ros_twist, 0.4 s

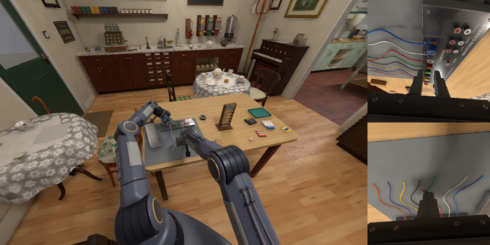R 526 303 789, 37 33 -87, -67 74 0, 0. L 655 462 816, 42 -46 -78, 74 67 0, 20. Camera 48 43 1457, 66 35 -66, 47 -88 0

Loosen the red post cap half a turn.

right_twist: {linear: {x: 0.000, y: 0.000, z: 0.000}, angular: {x: 0.00, y: 0.00, z: 0.00}}
right_gripper: {position: 0.003}
left_twist: {linear: {x: 0.000, y: 0.001, z: -0.015}, angular: {x: -0.01, y: 0.00, z: -0.04}}
left_gripper: {position: 0.020}
